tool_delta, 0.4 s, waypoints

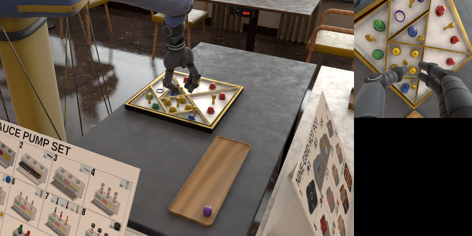R 38 639 1225, 15 97 19, 90 -21 38, 23, tips 0 -24 177, 15 22 178, -15 22 178. Base. Camera 737, 1 53 85, 100 -2 0

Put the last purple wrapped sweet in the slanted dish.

R428481486509511442504t500498500i500502500m500502501
